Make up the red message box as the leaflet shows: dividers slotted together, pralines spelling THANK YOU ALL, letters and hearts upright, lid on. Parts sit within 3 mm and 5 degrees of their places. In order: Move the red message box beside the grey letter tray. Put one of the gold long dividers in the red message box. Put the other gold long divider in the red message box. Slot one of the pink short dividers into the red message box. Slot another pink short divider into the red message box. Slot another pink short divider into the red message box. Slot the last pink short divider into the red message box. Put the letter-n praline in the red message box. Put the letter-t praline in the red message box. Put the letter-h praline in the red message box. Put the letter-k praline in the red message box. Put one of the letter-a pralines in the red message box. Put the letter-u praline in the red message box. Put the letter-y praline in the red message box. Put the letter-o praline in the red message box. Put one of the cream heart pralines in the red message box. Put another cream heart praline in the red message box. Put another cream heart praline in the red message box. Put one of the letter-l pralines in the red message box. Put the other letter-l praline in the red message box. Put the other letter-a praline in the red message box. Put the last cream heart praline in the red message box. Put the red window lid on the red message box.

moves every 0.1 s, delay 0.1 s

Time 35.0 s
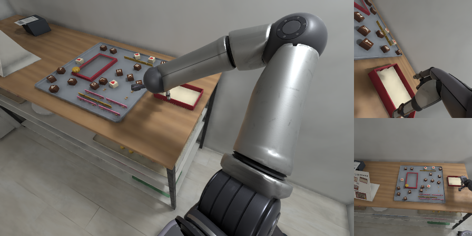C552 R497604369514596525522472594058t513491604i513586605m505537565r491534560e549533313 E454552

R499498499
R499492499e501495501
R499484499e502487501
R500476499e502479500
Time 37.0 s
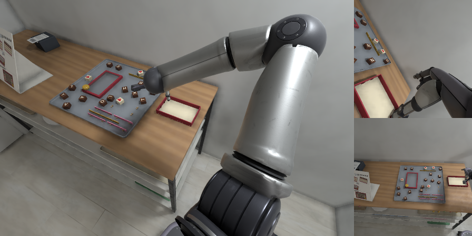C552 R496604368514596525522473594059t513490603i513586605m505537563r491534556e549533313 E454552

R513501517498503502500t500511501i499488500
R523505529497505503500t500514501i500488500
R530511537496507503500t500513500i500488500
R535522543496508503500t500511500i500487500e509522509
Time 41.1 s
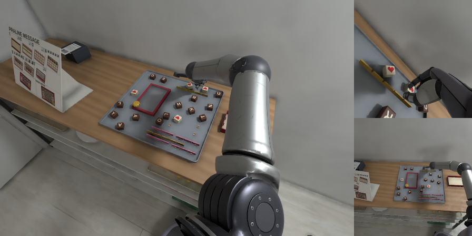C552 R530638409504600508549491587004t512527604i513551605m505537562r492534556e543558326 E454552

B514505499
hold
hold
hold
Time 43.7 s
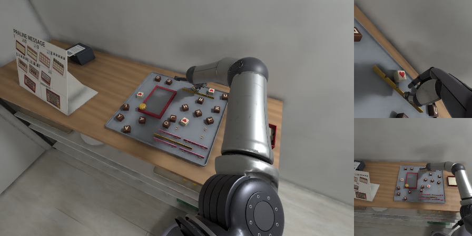C552 R530643409504600508549491587004t512527604i513551605m505537562r492534556e543560326 E454552

R497515500500501500500
R497516500
R498511500
R499505499
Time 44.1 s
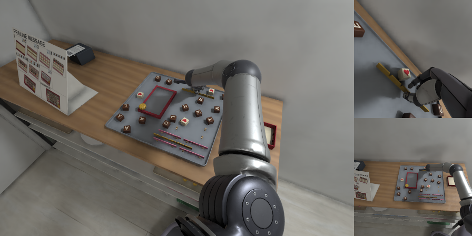C552 R529647409504600508549491587004t512527604i513551605m505537562r492534556e540562327 E454552

hold
hold
R500500499t500504500i500496500
Rt500505500i500495500
R500500499t500505500i500495500
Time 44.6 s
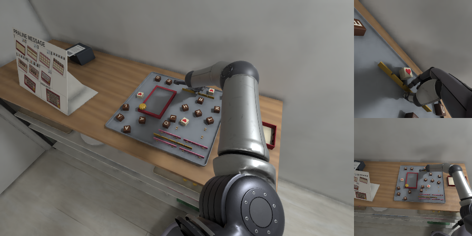C552 R529649409504600508549491587002t512529605i513549606m505537562r492534556e539563327 E454552

Rt501505500i501494500
Rt500505500
Ri500497500
R500498499t501504498i501494498m500500499r500500499
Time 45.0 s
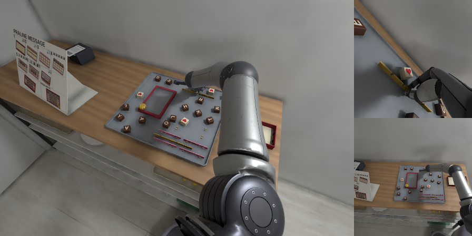C552 R529649409504600508549491587000t513533605i514545606m505537562r492534556e539563327 E454552

R500497499t501506497i501492497m500500497r500500497
R500493499t501508497
R500487498t501510497i501494498m500500497
R500478497m500500497r500500498
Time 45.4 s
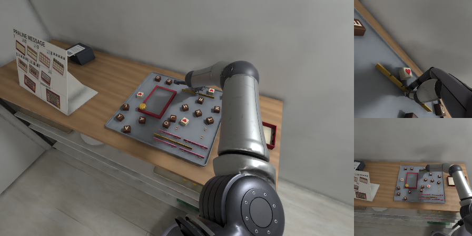C552 R529647409504600508549491587000t512532605i514542605m505537560r492534553e540562327 E454552

R500472497r500500498
R500478497
R500488498m500500498r500501498
hold
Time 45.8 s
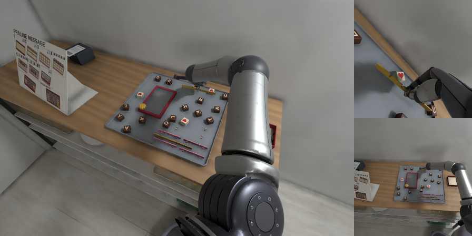C552 R529640408504600508549491587000t512532605i514542605m505537557r492534551e543558326 E454552

R500499499
hold
R501497497
R503490491500501499500e513496495
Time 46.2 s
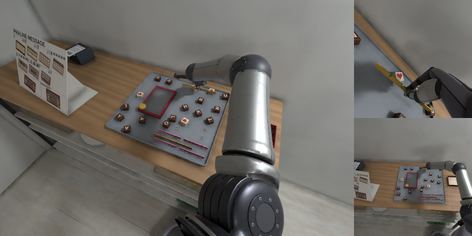C552 R530639408504600508549491587000t512532605i514542605m505537556r492535550e543558325 E454552

R507483483
R513485470
R516491458e544491478
R517498449e532478477
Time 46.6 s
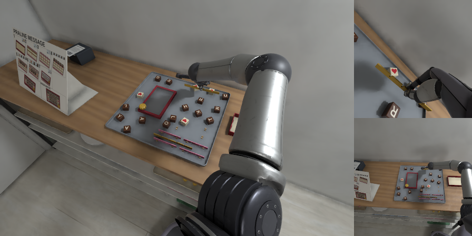C552 R533635401505600508550491586000t512532605i514542605m505537556r492535550e552555322 E454552

R519500446e511459479
R522500444e493447481
R525499444e484447482
R523499448499501500500t502511497i501495498m500500499r500501499e481456484
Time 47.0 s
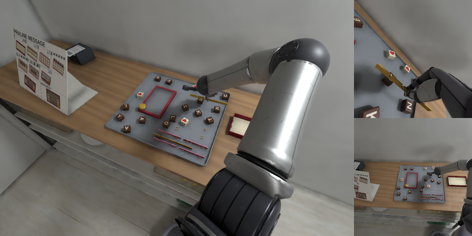C552 R540635382505600509549490586000t512532605i514542605m505537556r492535550e558543314 E454552

R521499455e482466486
R516499464e485476490
R512499473e487483493
R507500482e490490497
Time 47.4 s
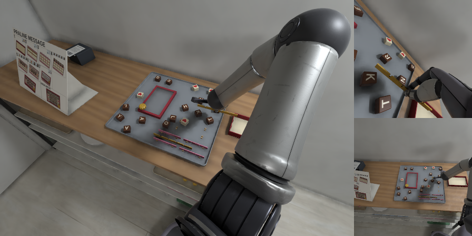C552 R547635367504600508550491586000t513532605i514543605m505537555r492536549e553530309 E454552

R504502488e492495499
R502502493e493498501
R501501496e493499502
R500500498
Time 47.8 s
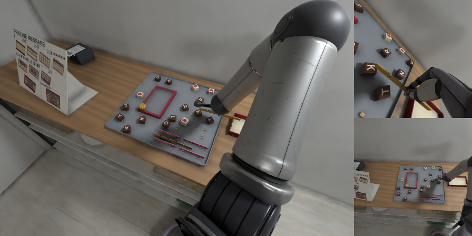C552 R548635363504600508550491586000t513532605i514543605m505537555r492536549e550527308 E454552

hold
hold
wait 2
B499500500
B492497500
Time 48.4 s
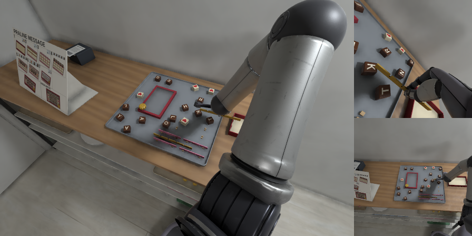C552 R548636362505600508550491586000t513533605i514543605m505537555r492536549e549527309 E454552

B479493500
B465488500
B454484500
B448482500
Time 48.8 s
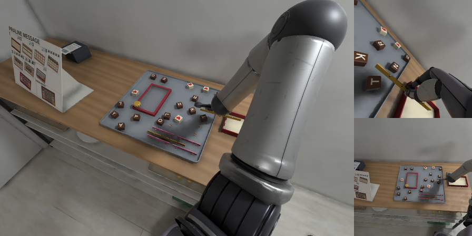C552 R549636362505600508550491586000t513533605i514543605m505537555r492536549e550527308 E454552

B448482500
B453484500
B463487500
B476492500
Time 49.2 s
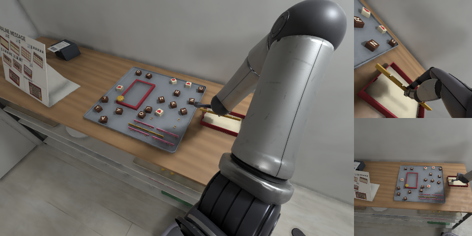C552 R548636363504600508550491586000t513533605i514543605m505537555r492536549e547527309 E454552

B490497500
hold
hold
hold
